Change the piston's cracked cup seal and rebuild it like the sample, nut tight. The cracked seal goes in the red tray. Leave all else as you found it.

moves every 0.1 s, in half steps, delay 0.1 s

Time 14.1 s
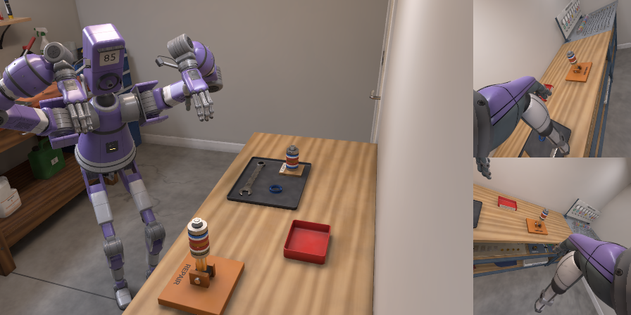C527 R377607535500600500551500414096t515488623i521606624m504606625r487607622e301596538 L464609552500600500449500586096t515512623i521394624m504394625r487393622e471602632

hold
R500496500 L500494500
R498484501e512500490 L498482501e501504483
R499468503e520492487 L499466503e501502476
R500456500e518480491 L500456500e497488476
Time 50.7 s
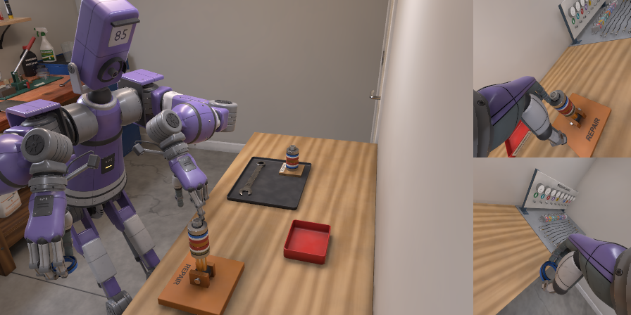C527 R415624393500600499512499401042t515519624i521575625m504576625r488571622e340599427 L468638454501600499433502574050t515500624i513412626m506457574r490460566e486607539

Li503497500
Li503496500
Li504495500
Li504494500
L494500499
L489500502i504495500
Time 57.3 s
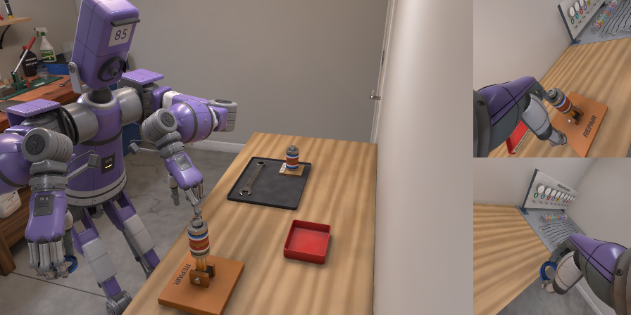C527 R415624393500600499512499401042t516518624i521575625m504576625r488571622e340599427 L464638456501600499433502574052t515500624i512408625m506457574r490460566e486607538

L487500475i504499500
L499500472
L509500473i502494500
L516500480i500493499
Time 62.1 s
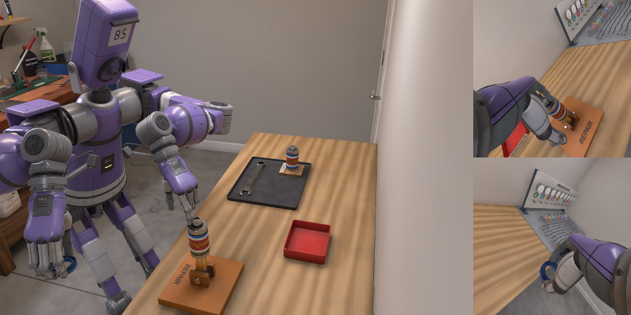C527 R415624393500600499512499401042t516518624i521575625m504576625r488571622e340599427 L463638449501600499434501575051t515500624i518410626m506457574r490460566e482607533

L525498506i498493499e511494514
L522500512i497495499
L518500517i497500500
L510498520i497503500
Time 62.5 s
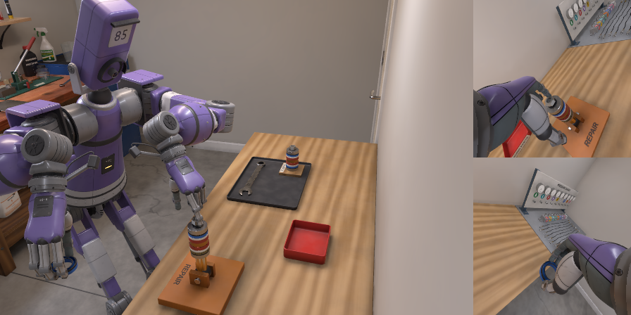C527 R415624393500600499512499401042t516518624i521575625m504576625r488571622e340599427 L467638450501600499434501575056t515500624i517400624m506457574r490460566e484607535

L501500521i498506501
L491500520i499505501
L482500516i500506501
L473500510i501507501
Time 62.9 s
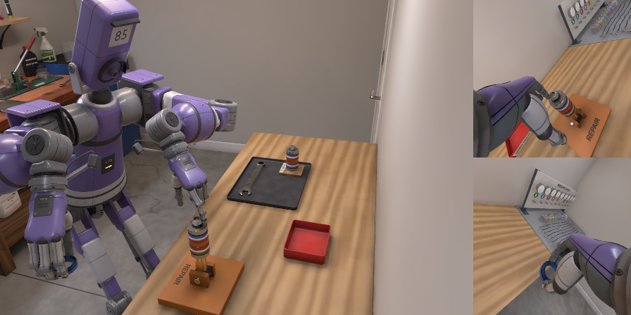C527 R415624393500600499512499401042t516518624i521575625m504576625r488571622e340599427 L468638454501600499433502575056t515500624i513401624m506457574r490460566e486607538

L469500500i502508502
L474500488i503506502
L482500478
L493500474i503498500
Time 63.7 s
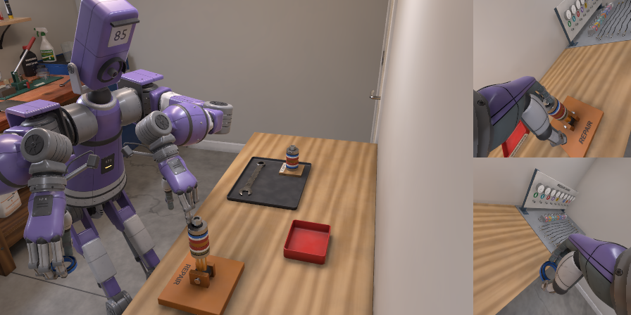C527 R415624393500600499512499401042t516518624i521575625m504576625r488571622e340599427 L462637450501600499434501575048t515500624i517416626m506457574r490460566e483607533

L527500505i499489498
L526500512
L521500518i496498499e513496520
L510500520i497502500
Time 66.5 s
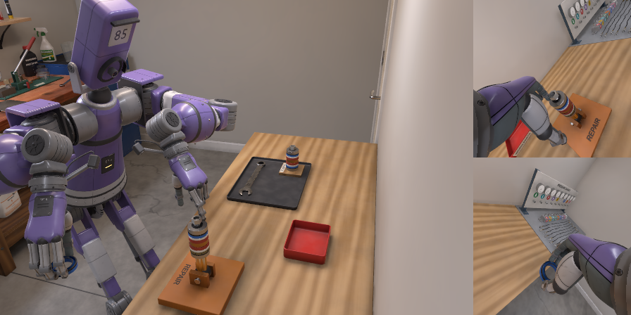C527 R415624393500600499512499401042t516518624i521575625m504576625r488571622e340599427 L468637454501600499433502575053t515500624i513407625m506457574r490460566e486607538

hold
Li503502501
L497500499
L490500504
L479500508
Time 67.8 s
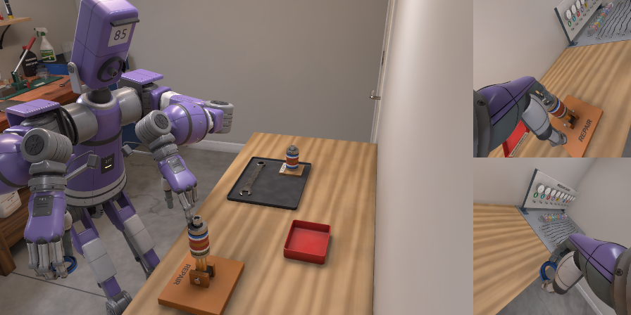C527 R415624393500600499512499401042t516518624i521575625m504576625r488571622e340599427 L462637451501600499434501575052t515500624i517410626m506457574r490460566e483607534

L522500498i497496499
L523500507i497499500
L521500515
Rt500517497m500494499 L514500519i499504501
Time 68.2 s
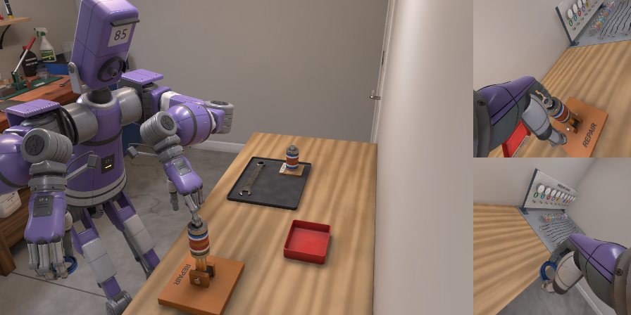C527 R415624393500600499512499401042t516518624i521575625m504576625r488571622e340599427 L466637449501600499434501575056t515500624i515402624m506457574r490460566e483607534

L507500519i500505501
L499500517i500506501
L505500511
L518498503i501505501
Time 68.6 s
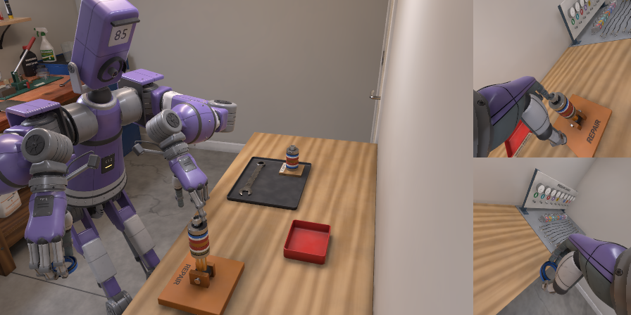C527 R415624393500600499512499401042t515519624i521575625m504576625r488571622e340599427 L468637453501600499433502575055t515500624i513404625m506457574r490460566e486607538

L522498482i502503501
L518500461i501500500e487488475
L510502451
L507506455i500498499
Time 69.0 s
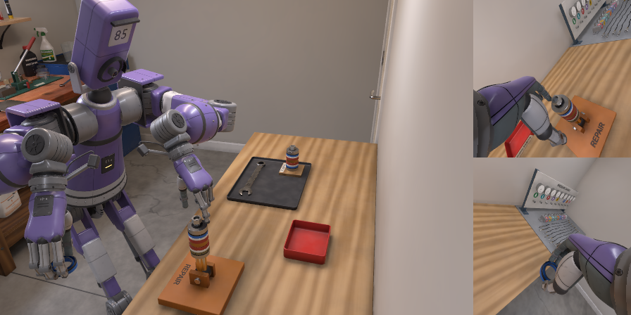C527 R415624393500600499512499401042t514519624i521575625m504576625r488571622e340599427 L472637450501600499434501575052t515500624i515408626m506457574r490460566e485606536

L505514471i500499500
L503524486
L501520497
Rt502517497 L500508500
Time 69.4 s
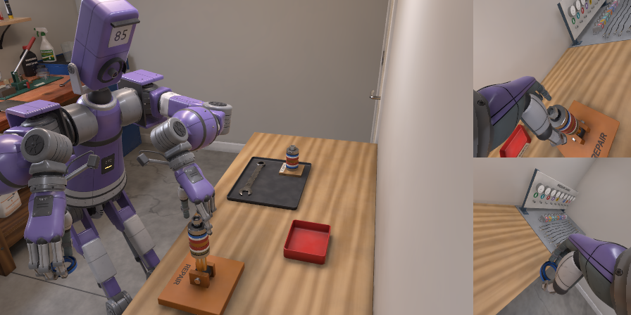C527 R415624393500600499512499401042t514519624i521575625m504576625r488571622e340599427 L473640443501600499434501575053t515500624i515407625m506457574r490460566e482607532

hold
hold
hold
hold
hold
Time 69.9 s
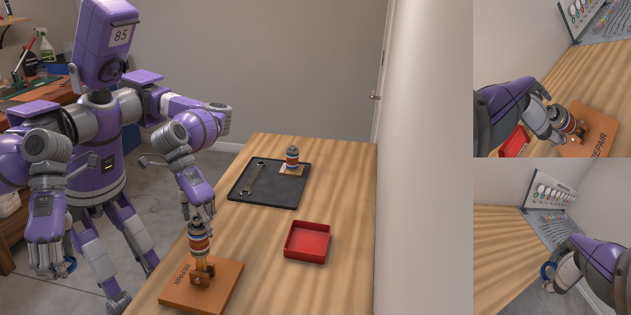C527 R415624393500600499512499401042t515519624i521575625m504576625r488571622e340599427 L473641443501600499434502575053t515500624i515407626m506457574r490460566e482608532

Lt499495500i500503500
Lt499489500i500508500
Lt500487500i500511500
Lt500488500i500510500
Lt500489500i500511500
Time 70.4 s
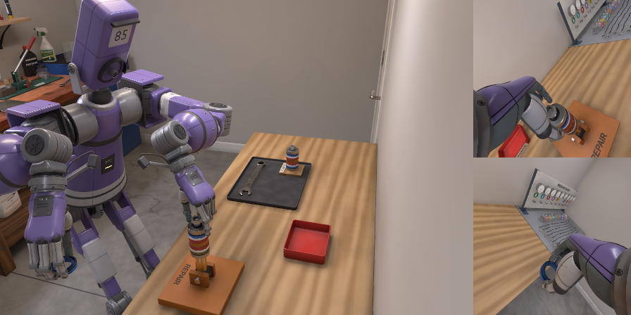C527 R415624393500600499512499401042t515519624i521575625m504576625r488571622e340599427 L473641443501600499434502575037t515488624i515417626m506457574r490460566e482608532

Lt500490500i500511500
Lt500501500i500501500
Lt501496499i501504499m500500498r500500498
Lt501490498i501509498m500500497r500500497
Lt501488498i501511498m500500497r500500497
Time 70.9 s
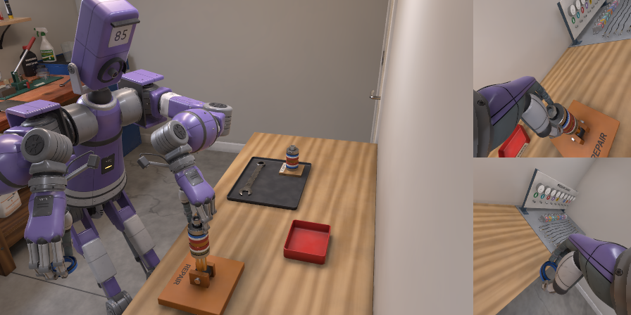C527 R415624393500600499512499401042t515519624i521575625m504576625r488571622e340599427 L473641443501600499434502575030t515485624i515423626m506457574r490460566e482608532

L500494500t501484498i501514498m500500497r500500497
L500478500m501500497r500500497
L499460503m501500497r500500497
L500448504m500500497r500500497
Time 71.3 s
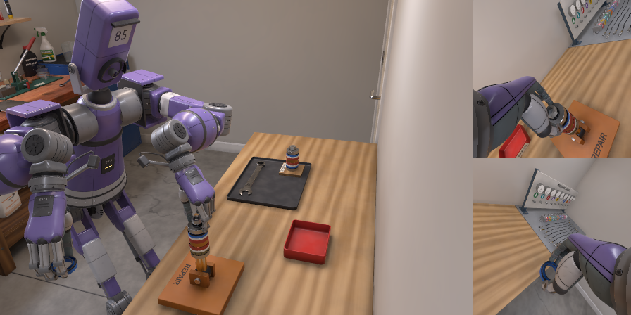C527 R415624393500600499512499401042t515519624i521575625m504576625r488571622e340599427 L473640443501600499434501575028t515483624i515425625m506456570r490460561e482607532

Rt503517497 L501448509m500500497r500499497
L501456528500496500500
L501476551500494500500m500500497r500499498e523486537
L503494576500492500500
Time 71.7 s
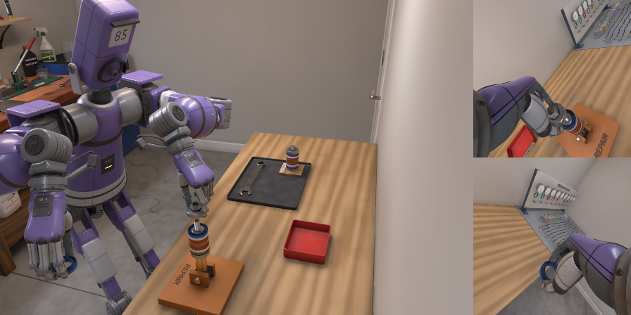C527 R415624393500600499512499401042t516519624i521575625m504576625r488571622e340599427 L473630446501600499433502574027t515483624i515424626m507456566r490459558e483602533

L504508592500490500500
L502526598500488500500m500499499r499499499
L503538591501490502500
Rt500517497 L502562574503492501500
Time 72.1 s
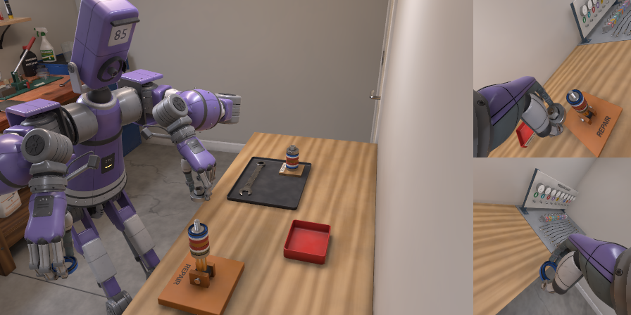C527 R415624393500600499512499401042t516519624i521575625m504576625r488571622e340599427 L474631464502600498428503569028t515483624i515424626m506456564r490458556e490604546

L501580558503494501500e515542550
L501594547503494501500e510546546
L502598541501494502500e506550543
L501596539e501552542
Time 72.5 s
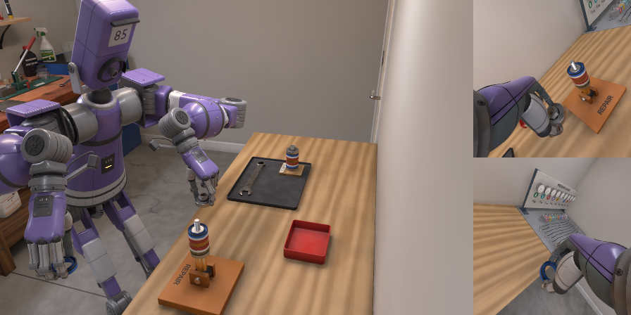C527 R415624393500600499512499401042t516519624i521575625m504576625r488571622e340599427 L474647478501600499424502565028t515483624i515424626m506455563r489457556e494614558

L500596538500496500500e498550542
L501590535500496500500e496544538
L500586533502496499500e495542536
L501570528500496500500e493534530
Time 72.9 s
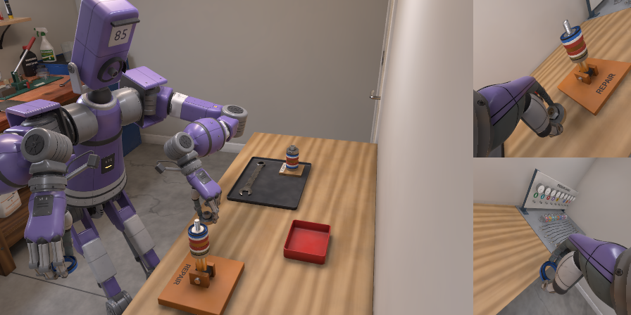C527 R415624393500600499512499401042t516519624i521575625m504576625r488571622e340599427 L474668486501600499422502563028t515483624i515424626m506455563r489457556e493624567

L499558522e493526523
L500546514
L500534507
L502528503
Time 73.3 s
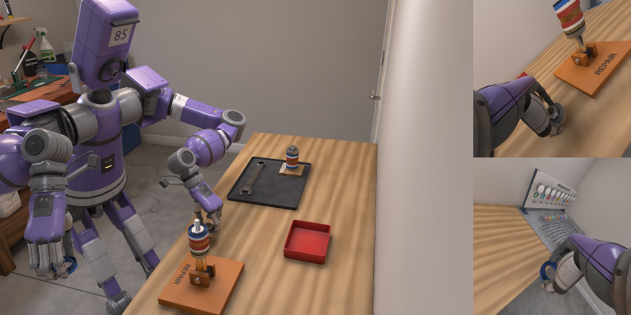C527 R415624393500600499512499401042t516519624i521575625m504576625r488571622e340599427 L474681491501600499421502561028t515483624i515424626m506455563r489457556e492631573

L501528502
L500526500
L500522500
L500510500
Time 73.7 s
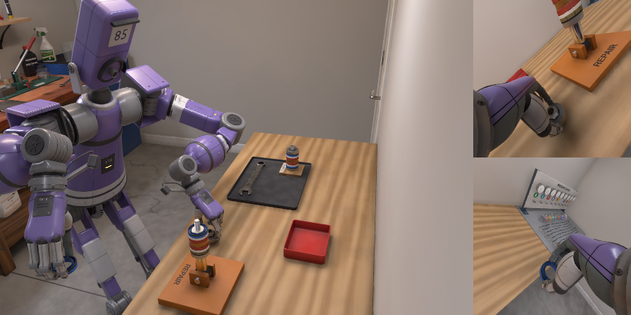C527 R415624393500600499512499401042t516519624i521575625m504576625r488571622e340599427 L474688492501600499421502561028t515483624i515424626m506455563r489457556e491634574

L498502501t500485497i502515497r500499500
hold
hold
hold
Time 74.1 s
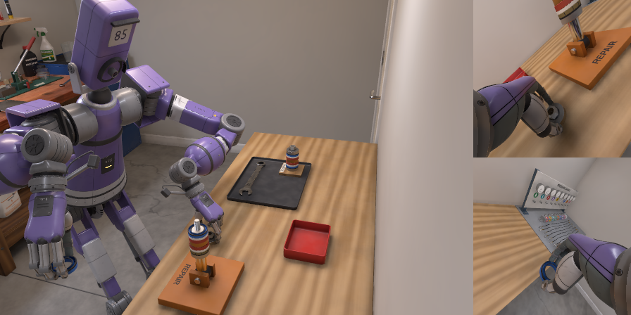C527 R415624393500600499512499401042t516519624i521575625m504576625r488571622e340599427 L474689492501600499421502561028t514483624i515425626m506455563r489457556e490635574

R507498512506500494500 L500500500t501490499i501509499
R517496523514498489500 Lt500498500i500502500
R526496533521498484500 Lt500501500i500499500
R533496541527498478500 Lt500501500i500499500
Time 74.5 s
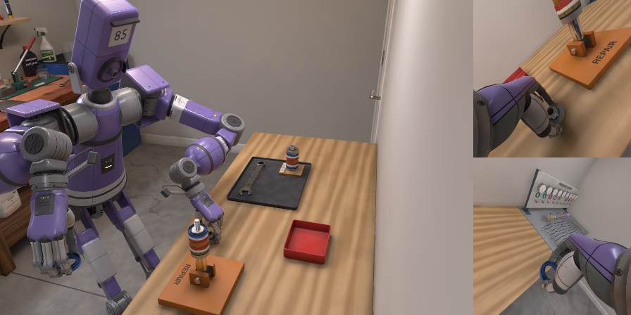C527 R417624396504600504513503401042t516519624i521575625m504576625r488571622e340599427 L474689492501600499421502561029t514483624i516424626m506455563r489457556e490635574

R533496545529498475500 Lt500502500i500498500
R532494544529498475500 L500496500t500502500i500498500
R531496542530496476500 L500470500t501506500i500494500m500501503r500501502
R531496542530496476500 L502440499t501507500i500492500m500500506r500501505e511470495
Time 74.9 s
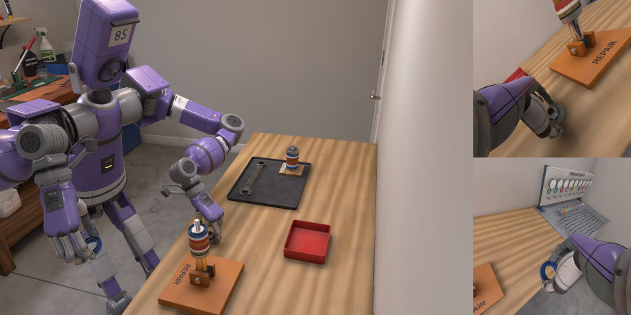C527 R424623406520595524517521404042t516519624i521575625m504576625r488571622e340600427 L474689492501600499421502561032t514486624i515422626m506455563r489457556e490635574

R530496540530498476500 L501416497495502503500m500501507r500501505e517456504
R530498540530498476500 L500404496486504509500m500500506r500501505e516454518
R530498540529498475500 L501410494477508512500m500500505r501501505
R531498542529496475500 L503424493472510515500r501501504
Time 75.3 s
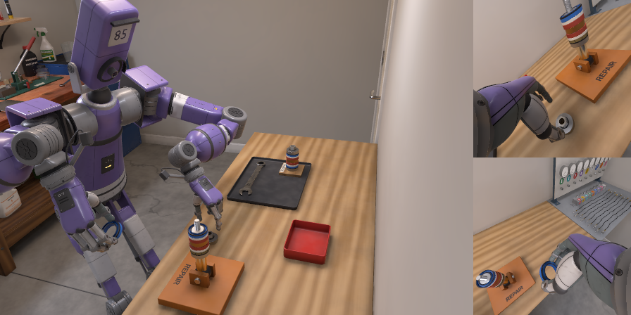C527 R432621416535582545524539411042t516519624i521575625m504576625r488571622e339601427 L474673491499600494422503562042t515492624i515414626m506457571r489458561e493627575

R530498540530496476500 L503442493468510518500r500501503
R532498539530498476500 L503452493468510518500
R530500540530498476500 L503458493467512519500
R530500540529498475500 L503462493467512519500
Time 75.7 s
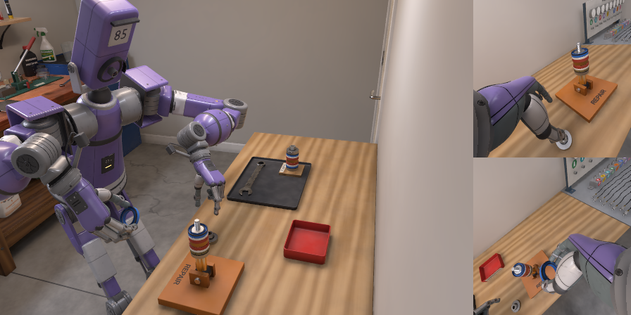C527 R439620425547563562534552422042t516519624i521575625m504576625r488571622e337604427 L474658489486595472426508567043t515493624i515414626m506456574r490459566e494623587

R530500540529498475500t500516497 L503464493468512518500
R532500544530496476500 L502464492468512518500
R534500542530496476500 L504466491467510519500e491496541
R534502542531498474500e498512501 L505468492467510519500
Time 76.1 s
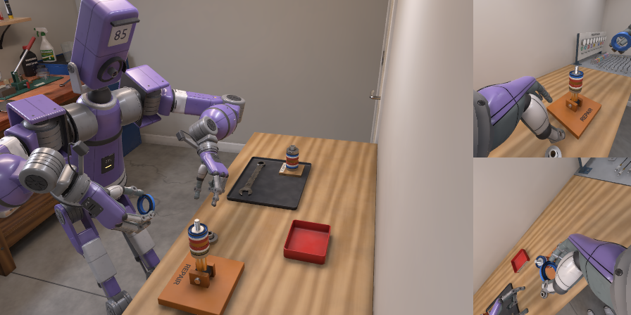C527 R446619435554538575546561435042t515519624i521575625m504576625r488571622e336607428 L474650486471583453431515571043t515493624i515414626m506456574r490460566e492623599

R534502542529498475500 L503466493467512519500
R533498545528498477500 L502466492468512518500
R535502549530498476500 L504468491468510518500
R537502548529498475500 L501468490467510519500
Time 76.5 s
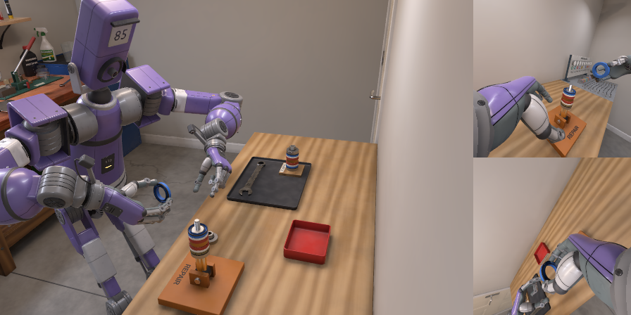C527 R453618445557511581558564450042t515519624i521575625m504576625r488571622e337610428 L474642484456565438434524571043t515493624i515414626m506456574r490460566e490623605

R536502546528496477500 L501468490467512519500
R535500544527498478500 L504468491467512519500
R529500538522498482500 L504466491468510518500
R520500528516498488500 L501466490468510518500
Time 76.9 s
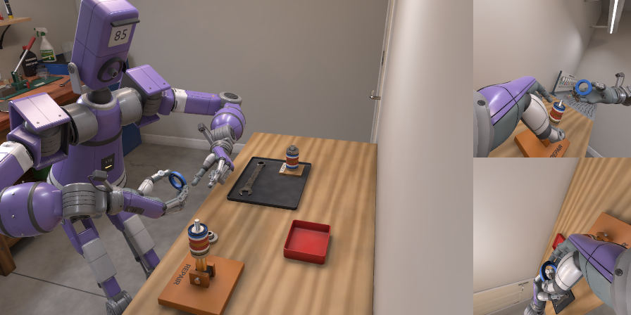C527 R461617455555483582570562465042t515519624i521575625m504576625r488571622e342618428 L474634481443542429436532570043t515493624i515414626m506456574r490460566e489624607

R509500514 L500466488467512519500
R502500503503500498500 L500466488467512519500
L500466488467510516500
R500500500 L500466486468510518500
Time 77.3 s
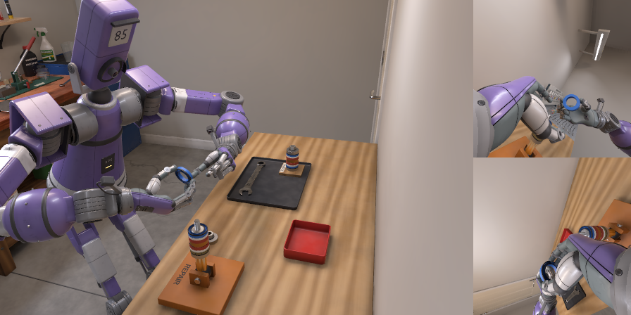C527 R464617459553474581574561471042t515519624i521575625m504576625r488571622e345623428 L474626479435519427437540567043t515493624i515414626m506456574r490460566e491622603

L499464484468512518500
L496466479468512518500
L489476471474508514500
L482486464481506512500
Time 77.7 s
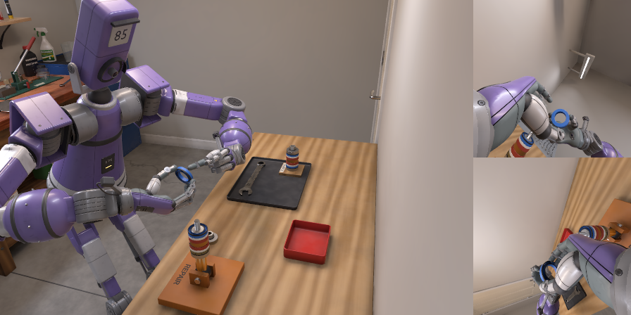C527 R464617459553474580574560471042t515519624i521575625m504576625r488571622e345623428 L474617476427491432437548561043t515493624i515414626m506456574r490460566e492626595

L475498461
L473506460497500502500
L474512462
L477512467
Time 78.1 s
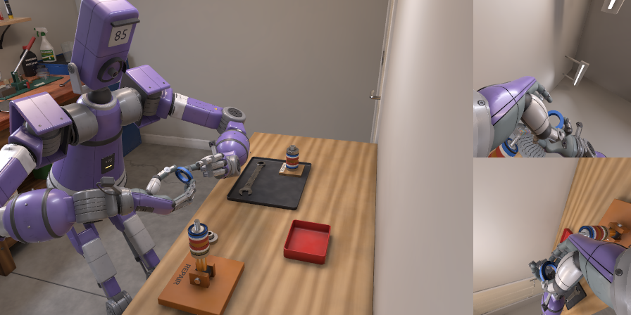C527 R464617459553474580574560471042t515519624i521575625m504576625r488571622e345623428 L469615468426481435436550558043t515493624i515414626m506456574r490460566e491633584

Rt502516497i499490498 L487506480
L496502493
hold
hold
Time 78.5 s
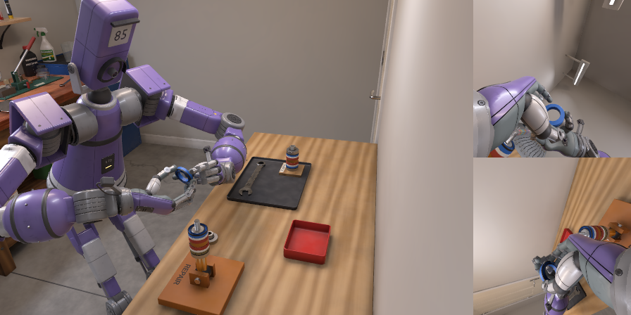C527 R464617459553474580574560471042t515519624i521575625m504576625r488571622e345623428 L466617463426481435436550558043t515493624i515414626m506456574r490460566e490636580

hold
Lt500497500i499502500
Lt500492500i499507500
Lt500488500i500511500
Lt500489500i500511500
